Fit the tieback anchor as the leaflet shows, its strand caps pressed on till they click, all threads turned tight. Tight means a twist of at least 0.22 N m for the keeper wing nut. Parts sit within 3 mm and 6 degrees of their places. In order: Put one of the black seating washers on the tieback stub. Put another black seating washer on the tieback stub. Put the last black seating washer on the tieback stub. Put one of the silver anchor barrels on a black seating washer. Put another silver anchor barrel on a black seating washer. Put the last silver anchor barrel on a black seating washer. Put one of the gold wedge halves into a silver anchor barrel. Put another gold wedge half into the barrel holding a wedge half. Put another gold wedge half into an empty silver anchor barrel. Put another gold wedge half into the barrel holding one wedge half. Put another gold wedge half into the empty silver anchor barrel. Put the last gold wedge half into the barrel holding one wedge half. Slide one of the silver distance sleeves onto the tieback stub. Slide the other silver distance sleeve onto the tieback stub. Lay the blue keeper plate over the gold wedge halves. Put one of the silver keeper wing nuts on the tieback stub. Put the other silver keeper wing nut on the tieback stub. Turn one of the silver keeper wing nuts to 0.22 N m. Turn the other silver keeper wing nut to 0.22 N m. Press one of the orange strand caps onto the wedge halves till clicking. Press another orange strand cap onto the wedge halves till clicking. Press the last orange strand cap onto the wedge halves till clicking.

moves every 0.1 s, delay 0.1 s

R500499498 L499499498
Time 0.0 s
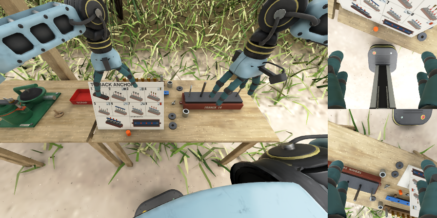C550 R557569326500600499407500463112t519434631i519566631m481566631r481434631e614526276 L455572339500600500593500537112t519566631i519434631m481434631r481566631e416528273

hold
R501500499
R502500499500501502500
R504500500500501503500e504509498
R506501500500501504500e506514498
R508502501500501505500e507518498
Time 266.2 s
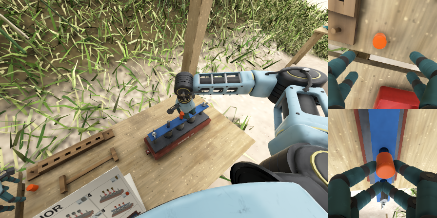C550 R527621345519597517443496582017t518488629i519521631m481505627r481495627e590555317 L344651263500600500576500435080t518548632i519452631m481452631r481549631e375557206

R502498501t501521490i500462480m500478486r500522486
R502496501i500463481m500480487r500520487
R502495500t500520491i500465482m500481488r500519488
Ri500466483m500482489
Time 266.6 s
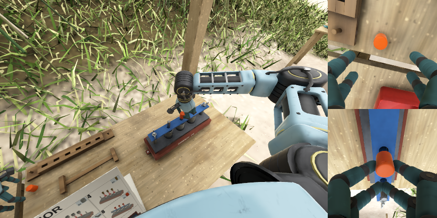C550 R527620344520597516443498582017t519487630i519520631m481505627r481495627e590554316 L344651262500600500576500435080t518548632i519452631m481452631r481549631e376556205

Rt500520491r500518489
Ri500467484
Rm500483490r500517490
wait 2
R501498500t500510496i500482494m500491495r500509495
R501500500t500499500i500499500m500500499r500500499
Rt500498500i500502500m500502500r500498500
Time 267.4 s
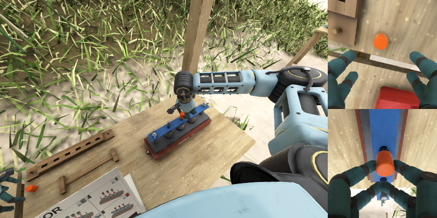C550 R527620344520596517443498582019t519486630i519521632m481505627r481494628e590554316 L344651262500600500576500435080t518548632i519452631m481452631r481549631e376556204

R503498501t500496500i500504500m500504500r500496500
R511486505499502502500t500490500i500510499m500513502r500487502
R521473510497506505500t500489500i500508499m500515503r500485503
R538468518493513510500t500493500i500502499m500514502r500487502
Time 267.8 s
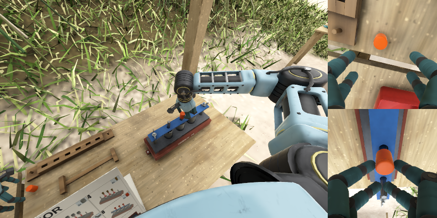C550 R529618345519597516444497583033t519479631i519528632m481513628r481486629e593553314 L344651262500600500576500435080t518548632i519452631m481452631r481549631e376556204

R550472524490519515500i500497500m500509502r500491502
R551479524490519516500m500506501
R542485520492516514500
R526491512495510509500r500498500
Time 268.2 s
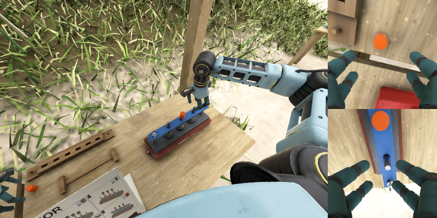C550 R543608353505600503462499592037t519474631i519527631m481525631r481475631e603552305 L344651262500600500576500435080t518548632i519452631m481452631r481549631e375556204

hold
hold
hold
hold
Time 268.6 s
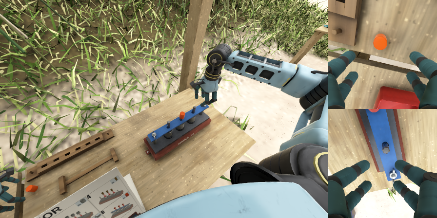C550 R548607355499600500468500595036t519474631i519526632m481526631r481474631e605552303 L344651262500600500576500435080t518548632i519452631m481452631r481549631e375556204

hold
L503508504t500489500i500511500m500513501r500489500
L504517508
L504525507t500490500i500511500m500512500r500489500
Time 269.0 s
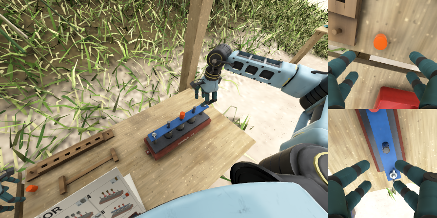C550 R548607355500600500468500595036t519474631i519526632m481526631r481474631e605552303 L344653263500600500576500435070t518543632i519457631m481457631r481544631e375557207

L502526504t500489500i500512500m500511500r500489500
L502522501t500489500i500512500m500512500r500488500
L501516499t500488500i500512500m500512500r500488500
L501508499t500487500i500513500m500513500r500488500
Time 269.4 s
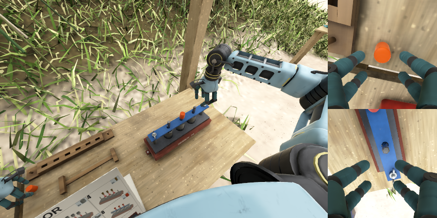C550 R548607355500600500468500595036t519474631i519526632m481526631r481474631e605552303 L345661264500600500576500435043t518529632i519470631m481471632r481531631e375559212

L501503499500500500500t500487499i500513499m500514499r500487499
Li500513499m500509499r500487499
Lt500499500i500501500m500506500r500494500
Lm500504500r500495500
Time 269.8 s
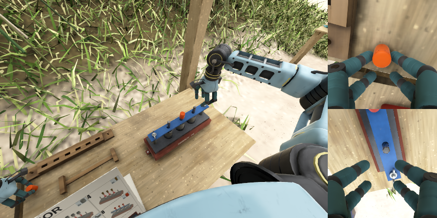C550 R548607355500600500468500595036t519474631i519526632m481526631r481474631e605552303 L345663264500600500576500435021t518518632i519481632m481484631r481516631e375560212

Lt500495499i500507498m500505499r500496499
Lt500487495i500519493m500514493r500486494
Lt500481492i500529487m500523487r500477488
L500498499t500480491i500531485m500522487r500478488
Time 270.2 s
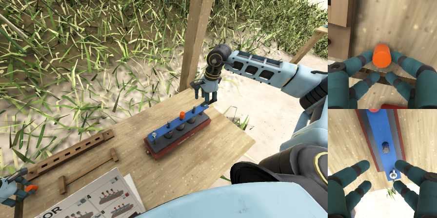C550 R548607355500600500468500595036t519474631i519526632m481526631r481474631e605552303 L345663264500600500576500435019t518517631i519481631m481494628r481508628e375560212

L503495500i500532484
L516488505m500517490
L531481512500501500500
L549476519500502500500
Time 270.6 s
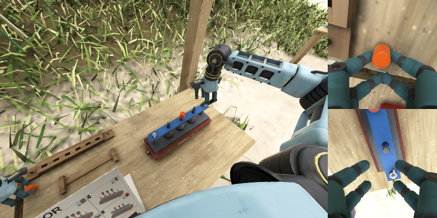C550 R548607355500600500468500595036t519474631i519526632m481526631r481474631e605552303 L347660265500600500576500435018t518516631i519482631m481495627r481506627e375559210

L561474523500503500500
L569474526500503500500
L572474527500503500500
L572474527500504499500
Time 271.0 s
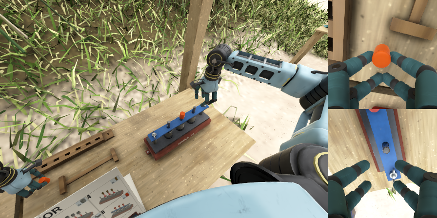C550 R548607355500600500468500595036t519474631i519526632m481526631r481474631e605552303 L367652273499600500574500432018t518516631i519482631m481495627r481506627e375557209

L572475527500504499500
L573475527500504499500e499494530
L573475527500503499500e501493539
L572475527500503499500
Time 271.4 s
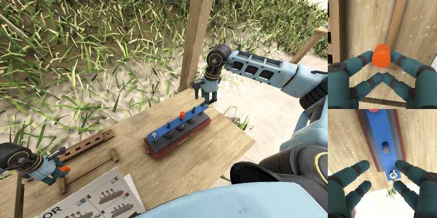C550 R548607355500600500468500595036t519474631i519526632m481526631r481474631e605552303 L391644283499600500570500429018t518516631i519482631m481495627r481506627e375555218

L572475527500504499500
L572475527500504499500
L572475526500504499500
L572475526500503499500e520493559
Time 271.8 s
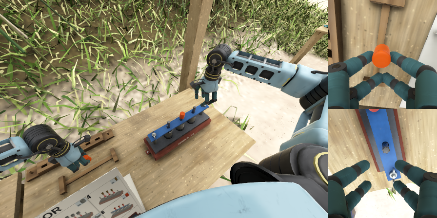C550 R548607355500600500468500595036t519474631i519526632m481526631r481474631e605552303 L416635293500600500567500426018t518516631i519482631m481495627r481506627e377553235

L572475527500503500500e527491560
L572475527500503500500e532492559
Re499499501 L572475527500504499500e538492556
L572474527501504499500e543493553
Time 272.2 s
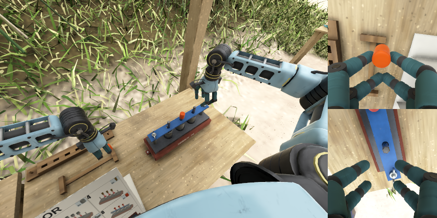C550 R548607355500600500468500595036t519474631i519526632m481526631r481474631e605552303 L440627302499600499565500424018t518516631i519482631m481495627r481506627e388551255

L571474526501504499500e549492550
L571474526501503499500
L571475526501503499500
L571475526501503499500
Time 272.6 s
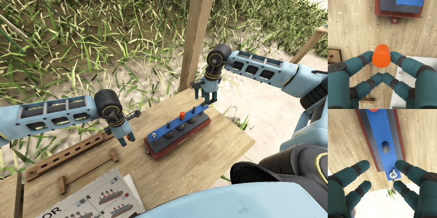C550 R548607354500600500468500595036t519474631i519526632m481526631r481474631e604551303 L464618312499600499561500421018t518516631i519482631m481495627r481506627e405548271

L570475526501504499500
L568477525501504499500
L562481523501503499500
L545494517501502499500
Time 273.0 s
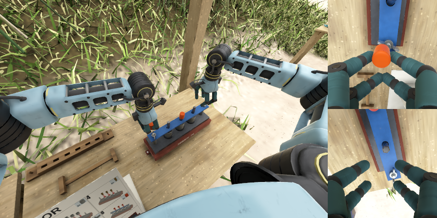C550 R548607354500600500468500595036t519474631i519526632m481526631r481474631e604551303 L488610321499600499558500418018t518516631i519482631m481495627r481506627e427546281

L526506510501502499500
L510510504
hold
hold
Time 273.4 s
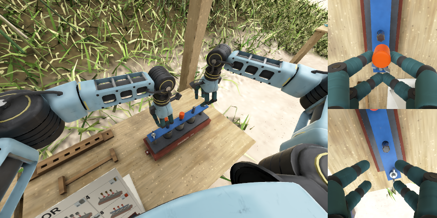C550 R547607354500600500468500595036t519474631i519526632m481526631r481474631e604551303 L497611324500600499556500417018t518516631i519482631m481495627r481506627e434548282

hold
L500500499
hold
L503500501501500500500t500476488i500539476m500524483r500475483
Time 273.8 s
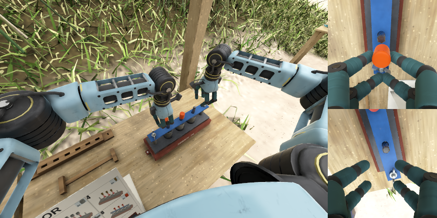C550 R547607354500600500468500595036t519474631i519526632m481526631r481474631e604551303 L497612325500600500556500417018t518516631i519482631m481495627r481506627e434548282

L510501506502500501500t500474487i500541474m500526482r500474482
L513502507503500501500m500526481r500473481
L510502505i500541473
L505503501
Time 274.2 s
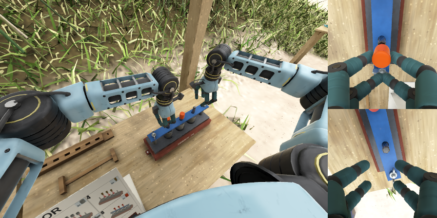C550 R548607354500600500468500595036t519474631i519526632m481526631r481474631e604551303 L501612327499600502556502417018t518516631i519482631m481496627r481505627e439549283

L500503499
L499505499
L499507499
L499510499
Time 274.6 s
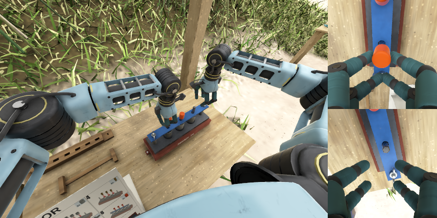C550 R547607354500600500468500595036t519474631i519526632m481526631r481474631e604551303 L501614327499600502556502417017t518516631i519482631m481496627r481505627e439550283

L500515498
L500517498
L499518498
L499516498
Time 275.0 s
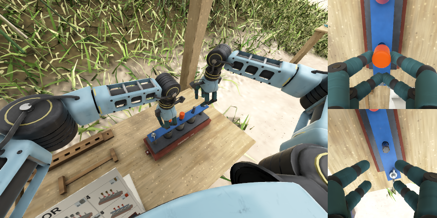C550 R547607354500600500468500595036t519474631i519526632m481526631r481474631e604551303 L501619327499600502556502417017t518516631i519482631m481496627r481505627e439552283

L500514498
L500513498
L500514498
L500514499499500501500t500475487i500541475
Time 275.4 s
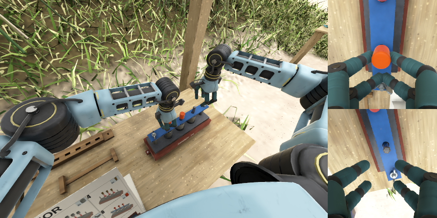C550 R548607355500600500468500595036t519474631i519526632m481526631r481474631e604552304 L502622328500600504556503417017t518515630i519481631m481496627r481505627e440553284

hold
hold
hold
L498504499t501477489i500541476m500525483r500475483
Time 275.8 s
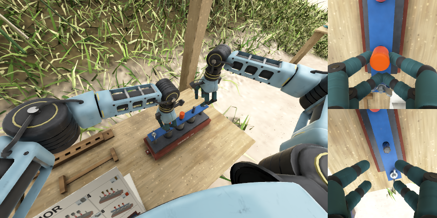C550 R548607355500600500468500595036t519474631i519526632m481526631r481474631e604552304 L502622328500600504556503417017t518514629i519481631m481496627r481505627e440554284

L499498499t501479490i500538479m500523485r500477485
L499496499t501480491i500537480m500521486r500479486
L499495499t500481492i500535482m500520488r500480488
Lm500519488r500481488
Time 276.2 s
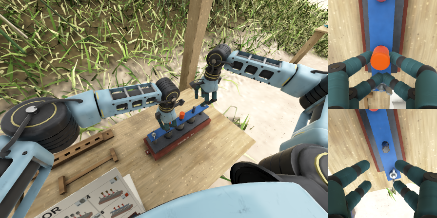C550 R547607355500600500468500595036t519474631i519526632m481526631r481474631e604551303 L501621327499600503556503417018t518515630i519481631m481496627r481506627e439553283

Li500533484m500519489r500481489
Lt500481492m500518489r500482489
hold
Li500532484
hold
Lt500490496i500517493m500509495r500491495
L499500499t500500499i500501500m500501500r500499500
